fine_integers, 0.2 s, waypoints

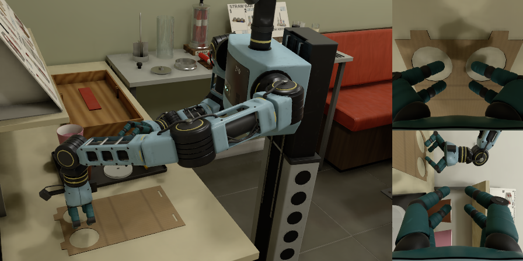R 450 -8 135, 79 61 6, -6 -1 100, 23, tips 19 -20 131, 19 20 131, -19 20 131, -19 -20 131. L 592 195 17, -1 0 -100, 18 -98 0, 36, tips 19 26 111, 19 -26 111, -19 -26 111, -19 26 111. Base. Camera 544 1107 769, -24 -85 -47, -97 24 5
44966,-825,13511,7669,16230,16974,2344,1858,-1987,13112,1857,1978,13123,-1857,1977,13123,-1857,-1975,13123,59227,19471,1651,31248,2852,-106,3647,1856,2636,11073,1857,-2630,11077,-1857,-2630,11077,-1857,2623,11076,0,0,0

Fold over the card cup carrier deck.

42306,5089,13820,7386,17248,17471,2379,1858,-1955,13119,1857,2002,13131,-1857,2003,13131,-1857,-2002,13130,59227,19397,1604,31259,2845,-35,3684,1855,2633,11053,1857,-2625,11092,-1857,-2626,11092,-1857,2710,11089,-11,-2,1
